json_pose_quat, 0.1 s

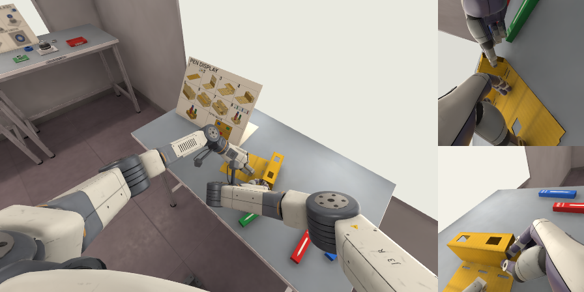R 548 -24 896, 80 -17 -58, -18 -98 3, 0, tips 16 35 124, 17 47 124, 6 45 63, -10 43 56, -22 42 51. L 618 76 864, 40 -23 -89, 40 91 -5, 88, tips 9 5 124, 21 -98 125, 7 -98 126, -10 -41 65, -21 -40 58. Camera 118 23 1559, 63 19 -75, 29 -96 0
{"right": {"position": [0.548, -0.024, 0.896], "rotation": [0.057, 0.886, -0.075, 0.454], "gripper": 0.000, "thumb": [0.016, 0.035, 0.124], "index": [0.017, 0.047, 0.124], "middle": [0.006, 0.045, 0.063], "ring": [-0.010, 0.043, 0.056], "little": [-0.022, 0.042, 0.051]}, "left": {"position": [0.618, 0.076, 0.864], "rotation": [0.225, 0.194, 0.952, -0.073], "gripper": 0.088, "thumb": [0.009, 0.005, 0.124], "index": [0.021, -0.098, 0.125], "middle": [0.007, -0.098, 0.126], "ring": [-0.010, -0.041, 0.065], "little": [-0.021, -0.040, 0.058]}}

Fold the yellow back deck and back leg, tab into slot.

{"right": {"position": [0.552, -0.025, 0.893], "rotation": [0.057, 0.888, -0.075, 0.451], "thumb": [0.019, 0.048, 0.120], "index": [0.019, 0.039, 0.121], "ring": [-0.011, 0.043, 0.056], "little": [-0.021, 0.041, 0.051]}, "left": {"position": [0.619, 0.077, 0.846], "rotation": [0.217, 0.196, 0.954, -0.069], "gripper": 0.087, "thumb": [0.015, 0.004, 0.125], "index": [0.024, -0.098, 0.125]}}
